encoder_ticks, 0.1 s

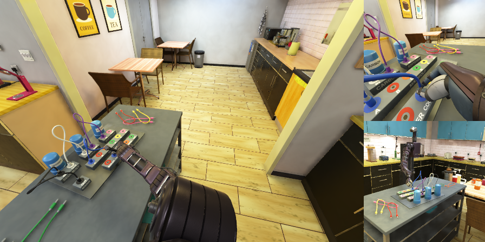R joints 17 31 15 60 5 -33 81, 542 -535 68, 71 9 -70, 14 -99 2, 0, tips 16 32 104, 14 47 107, 6 38 53, -8 36 47, -18 34 43. Torso joints 810. Base. Head -78 37. Camera 63 -85 685, 17 -78 -60, -98 -20 0
2241,2402,2222,2735,2101,1674,2975,0,16,32,104,14,47,107,6,38,53,-8,36,47,-18,34,43,810,0,0,2048,1158,2470

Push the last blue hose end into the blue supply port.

2258,2400,2210,2688,2105,1689,2966,0,15,53,95,19,19,93,6,38,53,-8,36,47,-18,34,43,808,0,0,2048,1158,2470
